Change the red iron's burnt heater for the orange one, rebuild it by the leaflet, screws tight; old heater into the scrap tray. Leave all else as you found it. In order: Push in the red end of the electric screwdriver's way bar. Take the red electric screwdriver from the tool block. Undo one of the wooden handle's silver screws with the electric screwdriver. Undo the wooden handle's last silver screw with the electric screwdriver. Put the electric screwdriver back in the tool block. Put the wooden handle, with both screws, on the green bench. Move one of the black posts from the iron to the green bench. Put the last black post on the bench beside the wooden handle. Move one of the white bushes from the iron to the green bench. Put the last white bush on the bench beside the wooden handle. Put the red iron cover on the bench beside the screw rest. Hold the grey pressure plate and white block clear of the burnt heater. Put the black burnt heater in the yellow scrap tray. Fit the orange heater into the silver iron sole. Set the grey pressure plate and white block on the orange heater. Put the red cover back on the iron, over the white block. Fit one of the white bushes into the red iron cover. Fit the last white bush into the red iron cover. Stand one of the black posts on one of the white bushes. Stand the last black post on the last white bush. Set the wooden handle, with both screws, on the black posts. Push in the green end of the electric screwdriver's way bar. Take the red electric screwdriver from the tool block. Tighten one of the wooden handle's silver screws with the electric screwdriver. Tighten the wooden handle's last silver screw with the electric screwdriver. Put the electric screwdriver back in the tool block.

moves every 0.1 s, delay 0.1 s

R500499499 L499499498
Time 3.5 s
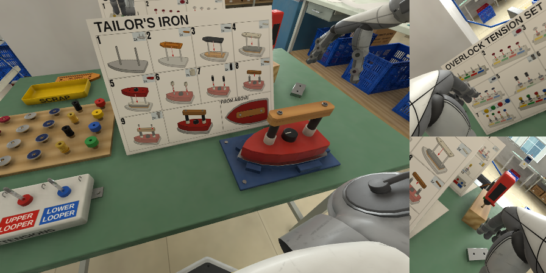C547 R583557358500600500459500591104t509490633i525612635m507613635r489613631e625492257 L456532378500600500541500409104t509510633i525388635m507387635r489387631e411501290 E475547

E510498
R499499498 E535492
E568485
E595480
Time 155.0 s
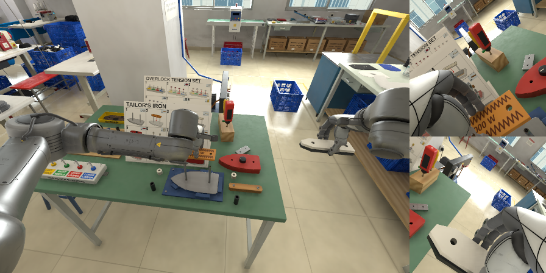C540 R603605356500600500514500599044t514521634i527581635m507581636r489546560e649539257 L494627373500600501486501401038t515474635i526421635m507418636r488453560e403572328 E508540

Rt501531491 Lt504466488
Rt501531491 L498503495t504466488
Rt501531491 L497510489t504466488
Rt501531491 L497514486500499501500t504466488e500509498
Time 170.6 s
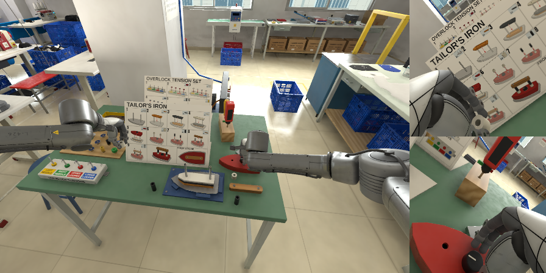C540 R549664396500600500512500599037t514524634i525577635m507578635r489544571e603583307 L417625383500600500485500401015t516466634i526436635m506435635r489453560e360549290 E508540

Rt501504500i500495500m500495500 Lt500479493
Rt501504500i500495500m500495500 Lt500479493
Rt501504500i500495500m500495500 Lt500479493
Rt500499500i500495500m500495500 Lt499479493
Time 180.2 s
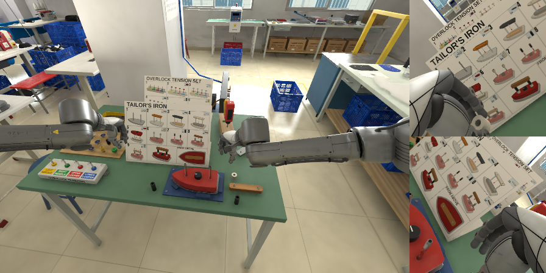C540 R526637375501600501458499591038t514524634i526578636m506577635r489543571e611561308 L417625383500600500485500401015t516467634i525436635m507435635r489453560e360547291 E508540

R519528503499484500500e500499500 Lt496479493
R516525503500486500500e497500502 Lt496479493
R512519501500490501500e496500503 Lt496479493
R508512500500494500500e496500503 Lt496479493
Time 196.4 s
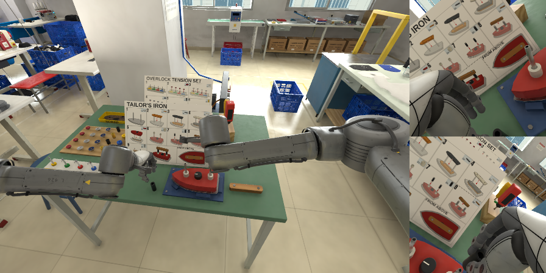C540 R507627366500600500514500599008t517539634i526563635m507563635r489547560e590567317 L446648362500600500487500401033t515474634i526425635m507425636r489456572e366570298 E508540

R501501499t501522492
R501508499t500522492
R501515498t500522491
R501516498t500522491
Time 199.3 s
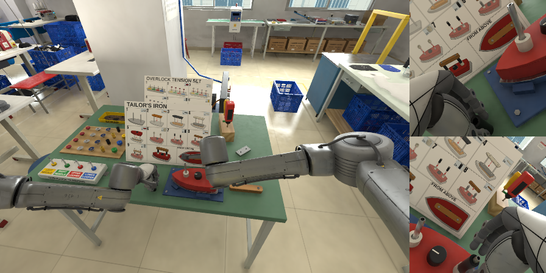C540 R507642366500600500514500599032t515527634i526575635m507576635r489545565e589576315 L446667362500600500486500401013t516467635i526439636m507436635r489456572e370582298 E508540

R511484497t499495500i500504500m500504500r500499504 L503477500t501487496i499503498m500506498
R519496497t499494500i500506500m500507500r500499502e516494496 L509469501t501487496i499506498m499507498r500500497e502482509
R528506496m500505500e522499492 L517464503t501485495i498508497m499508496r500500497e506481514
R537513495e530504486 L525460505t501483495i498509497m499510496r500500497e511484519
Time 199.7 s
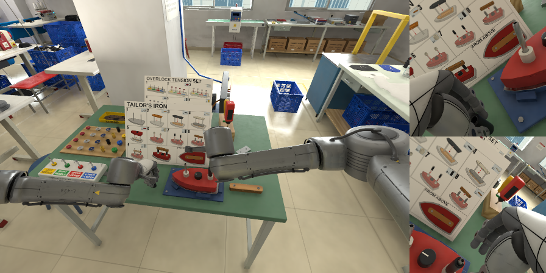C540 R514636366500600500513500599041t514522634i526579635m507579635r489544571e597572313 L449657363500600500487500401009t516463634i526438635m506438635r489456568e370575301 E508540

R544517494e535506482 L531458506t501482494i498510497r500500497e515485523
R546519493e537507479 L533456506t502479492i498511496m500510495r500499497
R545519493e535506478 L533456506t502477491i497512495m500511494r500499497
R542517494e530504479 L533458506t502478491r500499497
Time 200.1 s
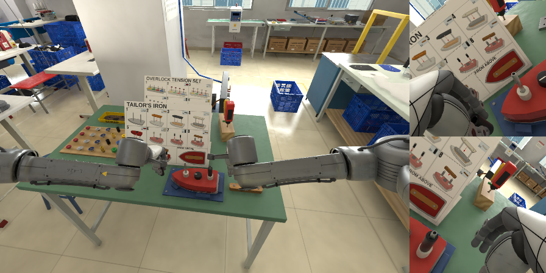C540 R529642363500600500513500599042t514522634i526580635m507580635r489543571e608574307 L459642365500600500487500401008t516463634i526438636m506438635r489456564e374570308 E508540

R536514494e525504481 L532464506t502478492
R527511495e519503485 L533475507t502478492r500499498
R518507497e511501491 L532487507t502478492
R509503498500500500500 L526496505t501478492r499499499
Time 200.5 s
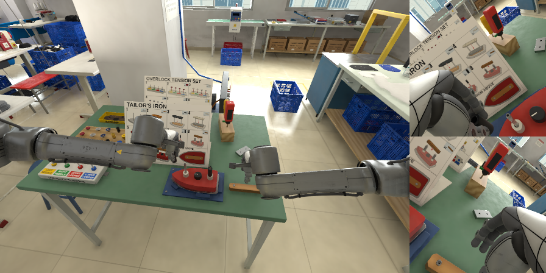C540 R545649361500600500513500599042t514522634i526580635m507580635r489543571e620575298 L475626369500600500486500401008t516463634i525438635m506439635r489454561e387565320 E508540

L518501503t501478492
L508502501t501478492r500499500
Lt501478492
Lt501478492
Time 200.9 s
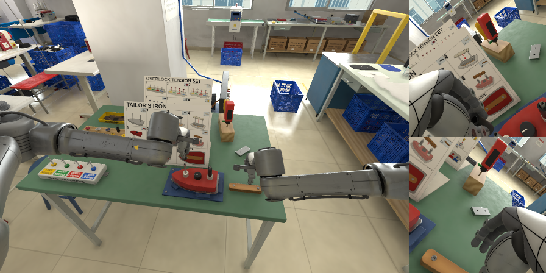C540 R546650361500600500513500599042t514522634i526580635m507580635r489543571e621576297 L481627370500600500486500401008t516463634i525438635m506439635r489453560e391567323 E508540

Lt501478492
Lt501478492
Lt501478492
R500499500 Lt501478492
R500499500 L500500499t501478492
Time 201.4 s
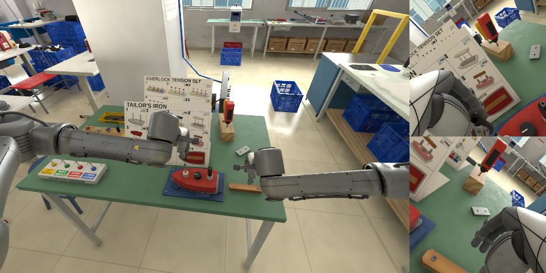C540 R546650361500600500513500599042t514522634i526580635m507580635r489543571e621576297 L481627370500600500486500401008t516463634i525438635m506439635r489453560e391567323 E508540

Lt501478492
Lt500478492
Lt500478492
Lt500478492
L500504498t500478492i498511496
L499512498t500478492
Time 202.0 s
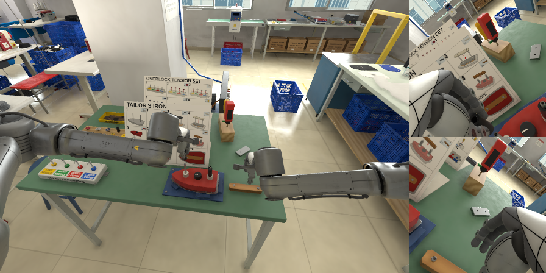C540 R546650361500600500513500599042t514522634i526580635m507580635r489543571e621576297 L481627370500600500486500401008t516463634i525438635m506439635r489453560e391567323 E508540

L499516499t500478492
L500515499t500478492
L501512499t500478492
L500509499t500478492
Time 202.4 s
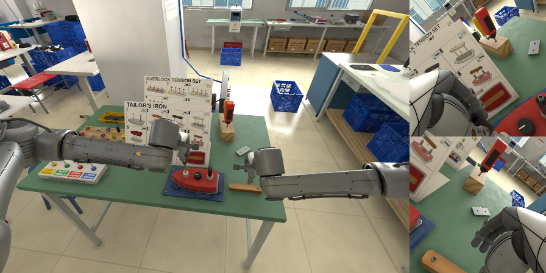C540 R546650361500600500513500599042t514522634i526580635m507580635r489543571e621576297 L481634370500600500486500401008t516463634i526438635m506438635r489453560e391572322 E508540

L500505499t500478492
Lt500478492
Lt500478492
Lt499478492
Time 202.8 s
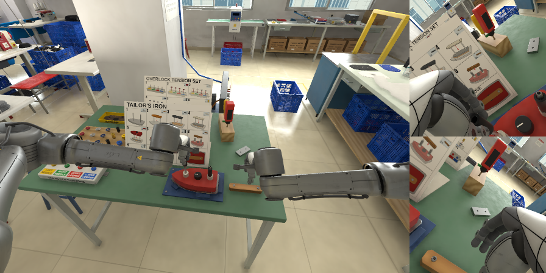C540 R546650361500600500513500599042t514522634i526580635m507580635r489543571e621576297 L481636370500600500486500401008t516463634i526438635m506438635r489453560e391573322 E508540

Lt499478492
R500505499 L500504498t499477491i498512495m500512494
R500514499 L500513498t499477491
R500524499500499500500 L500520499t499477491
R500532499 L501522499t499477491i497511496e505512500
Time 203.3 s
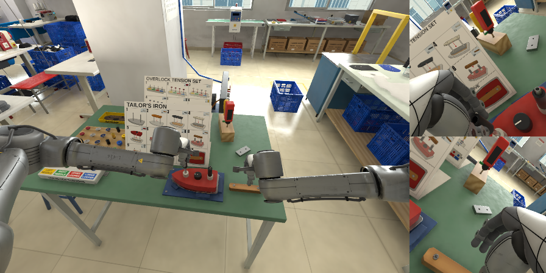C540 R546654361500600500513500599042t514522634i526580635m507580635r489543571e620578297 L481640370500600500486500401008t516463634i527439635m508438635r489453560e392575321 E508540

R500533499 L501519499t499477491
R500529498t500502500e493518498 L500514499t499478492i497510496
R500522498501499500500t501506500i500496500m500496500e495511499 L500508499t500489496i498505498m499506497
R500516499t501506500i500495500m500495500e496510499 Lt500499500i501500500m500499500
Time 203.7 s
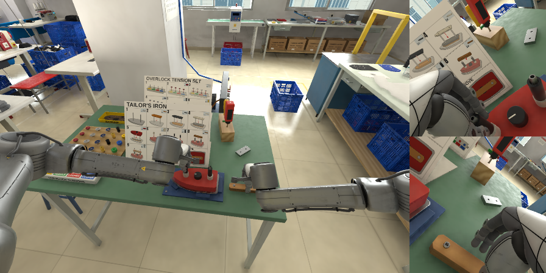C540 R546669361500600500512500599039t514524634i526579635m507579635r489543571e617587296 L481648370500600500486500401009t516464634i526439635m507438635r489453560e393580321 E508540

R500509499t501505500i500495500m500495500 Lt500501500i500499500
Rt501504500i500495500m500495500 Li500499500
Rt501504500i500495500m500495500 Li500499500m500499500
Rt501504500i500495500m500495500 Lt500501500i500499500m500498500
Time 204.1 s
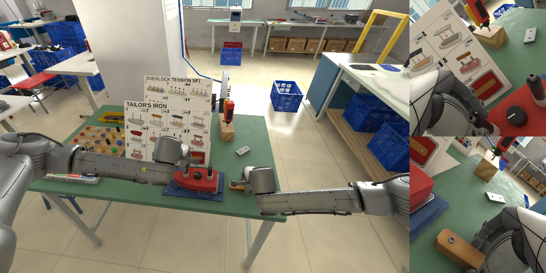C540 R546671361500600500511500599027t515530634i526572635m507572635r489543571e617589296 L481648370500600500486500401013t516466634i527437635m508436635r489453560e393580321 E508540

Rt500499500i500499500m500495500 L500495498t499504500i500494500m500494500r500501501
Rt500506498i499497499m500497499 L500488499t499509500i499488500m500489500r500502505
Rt502517495i499493498m500494497r500500497 L501480499r500503507
Rt503526491i499489496m499491495 L501473499t500501500i499497500m499498500r500502507
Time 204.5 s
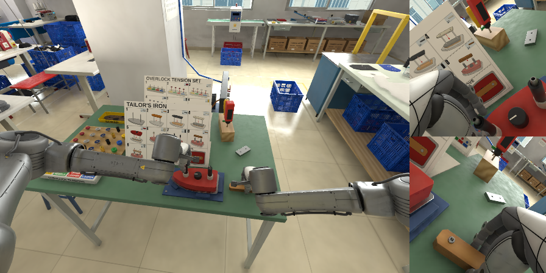C540 R546671361500600500511500599024t515530634i525571635m507570635r489543570e617589296 L481643370500600500486500401030t515473634i526427635m508426635r489456565e392577321 E508540

Rt502526491i499488496m499489495r500500497 L497472499t500499500i499500500m499500500r500501505
Rt502525492r500500497 L491474500t500502500i500497500m500497500r500500504e493479500
R500499499t502524492r500500497 L482480503t499507500i500493500m500493500
Rt502524492r500500497 L472488505t498510500i500490500m500490500
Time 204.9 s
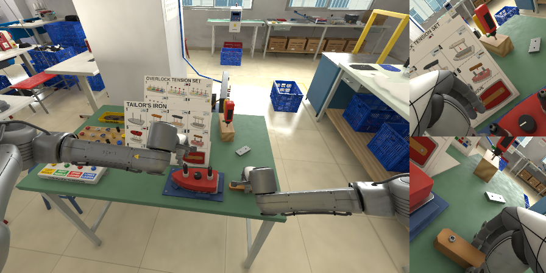C540 R546671361500600500511500599023t515532634i526570635m506570635r489544566e616589296 L477633371500600500486500401036t514475634i526423635m507423635r489456571e388570320 E508540

R500493499t502524492r500501497 L463493506t498511500i500490500m500490500
R499482500t502524492r500501497 L455493508t499509500i500491500m500491500
R494474502t502524492r500501497 L452493508
R488470507t502524492r500501498 L451493508e474480476
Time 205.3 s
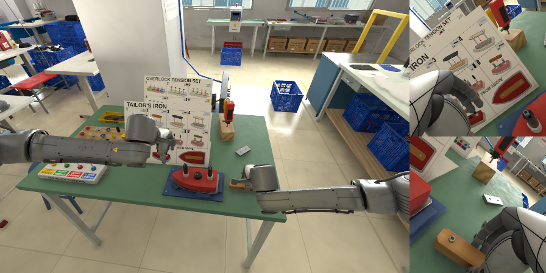C540 R546667361500600500512500599023t515532634i526570635m506570635r489545563e617587296 L462631374500600500486500401058t513486634i526412635m507412635r489456571e379565313 E508540

R480467512t502524492 L451493509e478479478
R473466517t502524492r500502499e478480523 L452493509t500501500
R468464520500501500500t502524492e472479525 L452493509
R466463521t502524492 L451493508
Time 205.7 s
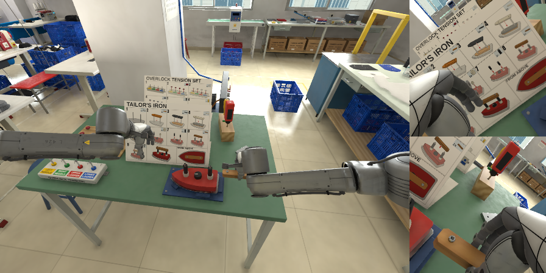C540 R536653368500600500512500599023t515532634i526570635m506570635r489546561e613580302 L440628379500600500486500401061t512488634i526411635m507411635r489456571e368556302 E508540

R466464520t502524492 L454494507
R467463521500500500500t502524492 L461493507
R468465519t502524492e469480518 L470494505
R467468515t502524492e467481517 L479496503
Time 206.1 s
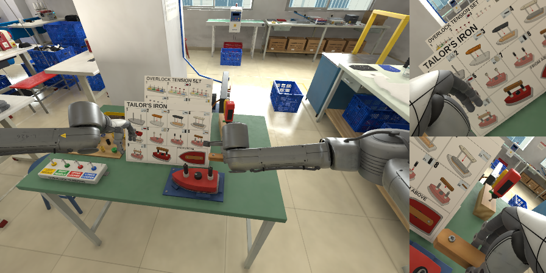C540 R520636378500600500512500599023t515532634i526570635m506570635r489547560e597570314 L421626383500600500486500401061t512488634i526411635m507411635r489456571e361549292 E508540

R466473508t502524492e467487514 L488497501
R465480499t501524492e469491511
R466488490501501500500t501524492 L500498499
R468496483t501524492
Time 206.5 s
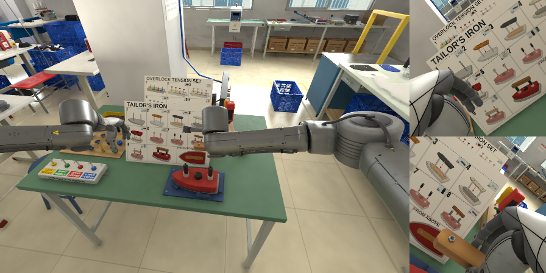C540 R505628379500600500513500599023t515532634i526570635m506570635r489547560e584565319 L417625383500600500486500401061t512488634i526411635m507411635r489456571e361548290 E508540

R474500482t501524492
R482501484t501524492
R490501489t501524492 L501499499500501500500
Rt501524492
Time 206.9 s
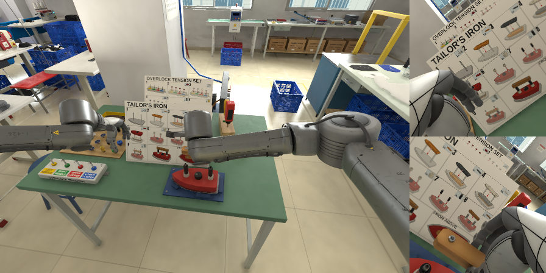C540 R496628374500600500513500599023t515532634i526570635m506570635r489547560e578567320 L417625383500600500486500401061t512488634i526411635m507411635r489456571e361548290 E508540

Rt501524492
Rt501524492
Rt501524492
Rt501524492
Rt501524492
R501498498t501524492 L502498498
Rt501524492
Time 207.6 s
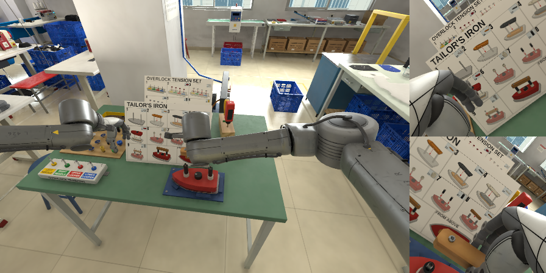C540 R496628373500600500513500599023t515532634i526570635m506570635r489547560e578567320 L417625383500600500485500401061t512488634i526411635m507411635r489456571e361548290 E508540

Rt501524492
Rt501524492 L501499498
Rt501524492
R501501497t501524492
R500508491500500501500t501524492
R500516486501499501500t501524492i498487497
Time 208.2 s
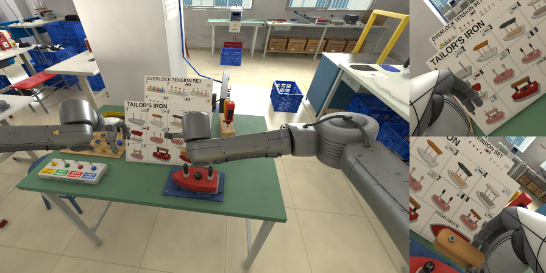C540 R496629373500600500513500599023t515532634i526570635m506570635r489547560e578568320 L418625383500600500485500401061t512488634i526411635m507411635r489456571e361548290 E508540

R500519487t501524492e499512498
R500518491t501524492i498487496e499510498
R500513495500500501500t501524492e499510498
R501511497t501524492e498507499
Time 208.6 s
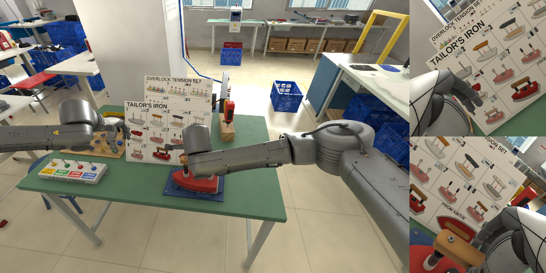C540 R495637368499600501512499599023t515532634i526570635m506570635r489547560e578573319 L417625383500600500485500401061t512488634i526411635m507411635r489456571e361548290 E508540

R502509499t500524492e498506499
R502507499t500524492
Rt500524492m500489496
Rt500524492
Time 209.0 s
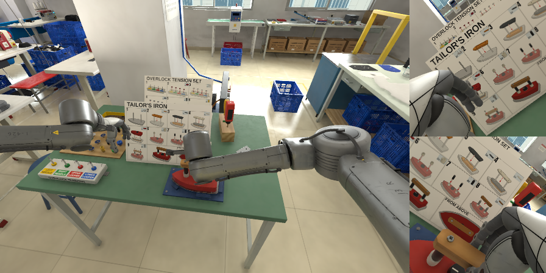C540 R495641368499600501513499599023t515532634i526570635m506570635r489547560e578575318 L417625383500600500485500401061t512488634i526411635m507411635r489456571e361548290 E508540

Rt500524492
Rt500524492
Rt500517495i499491497m500492497 L503497498
R501500499t500505499i500497499m500498499 L509492494
Rt500499500i500501500m500501500 L517486489
